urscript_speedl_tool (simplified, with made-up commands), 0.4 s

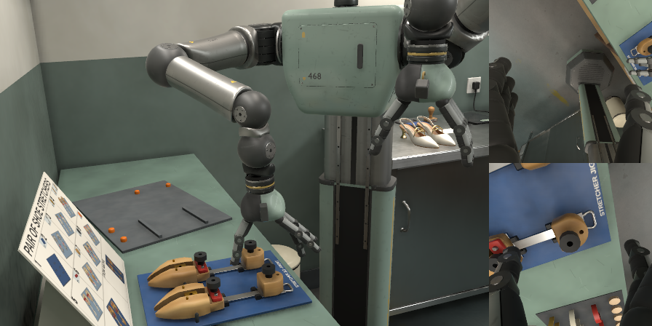R 30 478 919, 7 100 1, 100 -7 4, 126, tips 0 -72 147, 23 103 129, 0 72 147, -23 102 130. L 289 222 780, 0 100 0, -89 0 45, 126, tips 0 76 145, 23 -74 147, 0 -74 147, -23 -74 147. Base. Camera 1429, -1 29 96, 100 4 0

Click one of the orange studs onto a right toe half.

right: speedl(in_tool([0.000, 0.001, -0.018, 0.00, 0.00, 0.00]), a=5)
right: rq_move(3)
right: set_thumb([0.000, 0.014, -0.001])
right: set_index([0.000, 0.000, 0.000])
right: set_middle([0.000, -0.012, 0.000])
right: set_ring([0.000, 0.000, 0.000])
left: speedl(in_tool([0.000, 0.000, 0.000, 0.00, 0.00, 0.00]), a=5)
left: rq_move(0)
left: set_thumb([0.000, 0.000, 0.000])
left: set_index([0.000, 0.000, 0.000])
left: set_middle([0.000, 0.000, 0.000])
left: set_ring([0.000, 0.000, 0.000])
set_base([0.000, 0.000, 0.000])
